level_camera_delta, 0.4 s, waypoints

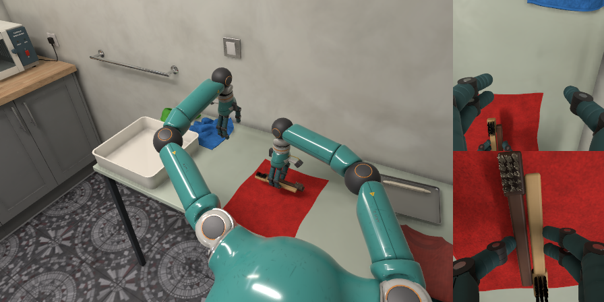R 148 837 879, 0 100 0, -59 0 -80, 30, tips 0 -23 145, 12 24 146, -12 25 146. L -25 715 1070, 9 99 14, 56 -17 81, 85, tips 0 52 146, 12 -50 147, -12 -50 147. Base. Camera 899, -4 61 79, 100 6 0

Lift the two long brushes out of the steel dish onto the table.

R502529501500499500486t500510497i500492498m500492498 L500500500500500500500t500500500i500500500m500500500 B500500500
